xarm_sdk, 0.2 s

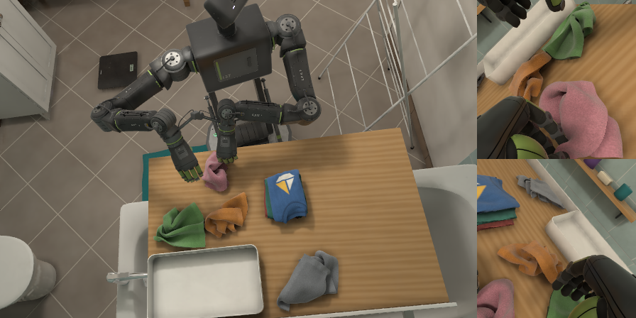R 423 -259 1025, 1 0 -100, 98 20 1, 60, tips 15 9 124, 21 84 125, 4 84 125, -13 85 122, -28 87 109. L 368 -147 901, 0 -1 -100, -91 41 0, 0, tips 16 -40 124, 23 -58 125, 2 -51 127, -13 -48 122, -27 -49 110. Base. Camera 961 -108 2248, -39 1 -92, 28 96 -11
right.set_servo_cartesian([422.6, -259.5, 1024.6, 179.5, -0.1, 101.5])
right.set_gripper_position(528)
right.move_thumb(15.1, 9.2, 124.4)
right.move_index(20.7, 83.7, 125.2)
right.move_middle(3.8, 84.1, 125.0)
right.move_ring(-12.8, 85.1, 121.6)
right.move_little(-27.6, 87.2, 109.1)
left.set_servo_cartesian([367.5, -147.1, 901.4, 180.0, -0.6, -114.0])
left.set_gripper_position(0)
left.move_thumb(15.7, -39.6, 124.1)
left.move_index(22.7, -57.6, 124.6)
left.move_middle(2.0, -51.3, 127.5)
left.move_ring(-12.8, -47.6, 121.7)
left.move_little(-27.4, -49.4, 109.6)
base.move(0.0, 0.0, 0.0)

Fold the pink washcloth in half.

right.set_servo_cartesian([422.7, -259.4, 1024.5, 179.5, -0.1, 101.5])
right.set_gripper_position(531)
right.move_thumb(15.2, 9.0, 124.4)
right.move_index(20.6, 83.8, 125.2)
right.move_middle(3.8, 84.3, 125.0)
right.move_ring(-12.8, 85.2, 121.6)
right.move_little(-27.5, 87.2, 109.1)
left.set_servo_cartesian([374.6, -137.1, 922.3, 182.0, -0.8, -116.0])
left.move_thumb(20.6, -76.2, 103.7)
left.move_index(20.2, -40.6, 117.3)
left.move_middle(4.8, -35.9, 119.1)
left.move_ring(-12.8, -47.5, 121.7)
left.move_little(-27.3, -49.4, 109.6)
base.move(0.1, 0.1, 0.0)
